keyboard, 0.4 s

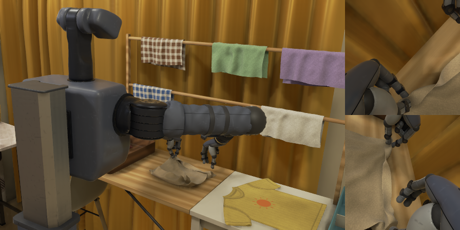R 185 620 1387, 0 100 0, -42 0 91, 41, tips 15 18 125, 24 74 126, 6 75 125, -10 40 66, -22 39 59. L 31 640 1507, 6 100 5, -75 8 -66, 0, tips 15 -40 123, 17 -53 124, 7 -45 63, -10 -43 56, -22 -42 51. Base. Camera 680, 1 28 96, 100 -4 0

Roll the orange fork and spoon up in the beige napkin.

R> f2 s2 q11 x4 thumb 0 2 0 middle 0 -3 -1 ring 0 1 0
